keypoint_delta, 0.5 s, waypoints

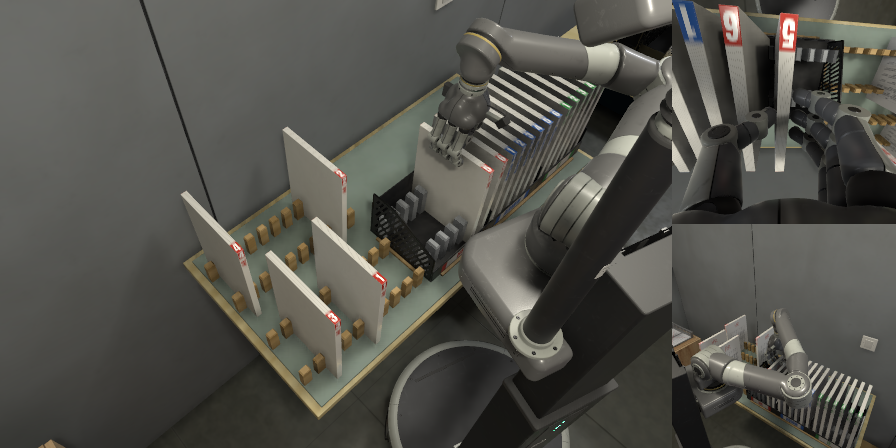R 265 947 884, -4 100 -4, -73 -5 -68, 17, tips 0 -21 175, 30 19 178, 0 19 178, -30 19 179. Base. Camera 1261, -1 82 58, 100 2 0

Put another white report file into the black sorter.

R494479499503500501496499495t500497500i500501500m500501500r500502500 B500500500
